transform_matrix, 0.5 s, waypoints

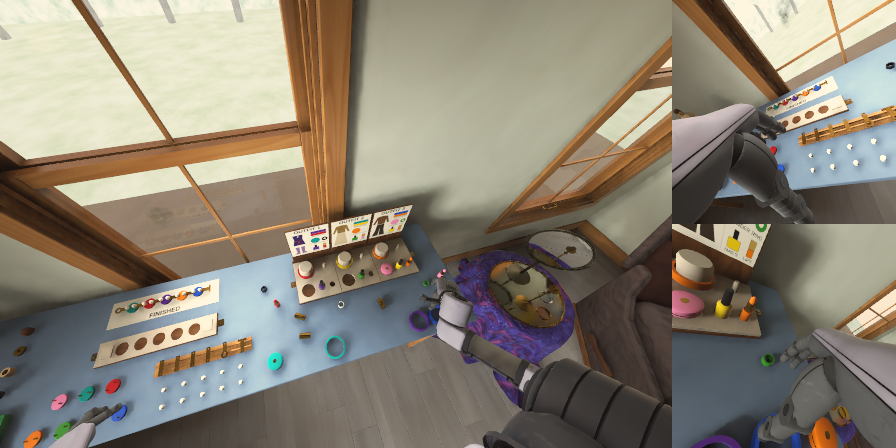R 227 -509 62, 0 -1 -100, 48 -88 1, 83, tips 14 -2 125, 25 96 126, 5 96 125, -11 40 66, -27 38 59. L 430 400 239, 0 0 -100, -100 0 0, 96, tips 15 12 123, 26 -105 124, 5 -106 125, -16 -106 122, -40 -102 103. Base. Camera 219 -43 908, 47 -35 -81, -59 -81 0
right matrix: 0.876 0.483 0.003 0.227 0.483 -0.876 -0.008 -0.509 -0.001 0.008 -1.000 0.062; gripper: 0.083; thumb: 0.014 -0.002 0.125; index: 0.025 0.096 0.126; middle: 0.005 0.096 0.125; ring: -0.011 0.040 0.066; little: -0.027 0.038 0.059
left matrix: 0.000 -1.000 0.000 0.430 -1.000 0.000 -0.001 0.400 0.001 0.000 -1.000 0.239; gripper: 0.096; thumb: 0.015 0.012 0.123; index: 0.026 -0.105 0.124; middle: 0.005 -0.106 0.125; ring: -0.016 -0.106 0.122; little: -0.040 -0.102 0.103
base: 0.000 0.000 0.000

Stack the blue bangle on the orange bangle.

right matrix: 0.943 0.334 -0.002 0.170 0.334 -0.943 -0.003 -0.493 -0.003 0.002 -1.000 0.043; thumb: 0.015 -0.001 0.125; middle: 0.005 0.097 0.125; ring: -0.012 0.040 0.066
